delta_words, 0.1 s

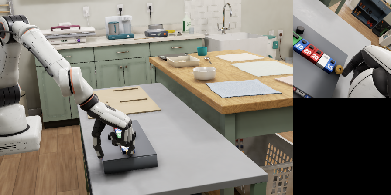R -135 523 1173, -5 100 -2, 98 5 20, 51, tips 21 19 176, 20 119 178, 9 62 105, -14 57 94, -30 55 85. Base. Camera 605, -1 27 96, 100 5 0

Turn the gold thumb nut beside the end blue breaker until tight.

R left 15 away 7 tipaway 0 close 3t500500500i503492500m500500500r500500500l500500500 B500500500
